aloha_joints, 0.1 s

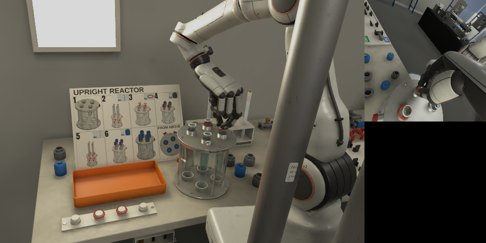R joints -24 15 101 -61 130 115, 437 86 243, -5 -7 -100, -71 -70 8, 1, tips 22 54 177, 33 76 177, 9 76 176, -14 57 93, -30 56 84. Torso joints 494. Base. Camera -405 374 642, 89 -16 -42, -15 -99 7
[-0.422, 0.260, 1.763, -1.069, 2.268, 2.000, 0.00, 0.022, 0.054, 0.177, 0.033, 0.076, 0.177, 0.009, 0.076, 0.176, -0.014, 0.057, 0.093, -0.030, 0.056, 0.084, 0.494, 0.000, 0.000, 0.000]

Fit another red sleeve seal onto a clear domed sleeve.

[-0.424, 0.270, 1.761, -1.075, 2.275, 1.996, 0.05, 0.022, 0.055, 0.177, 0.034, 0.081, 0.179, 0.010, 0.082, 0.180, -0.014, 0.057, 0.093, -0.030, 0.056, 0.084, 0.493, 0.000, 0.000, 0.000]
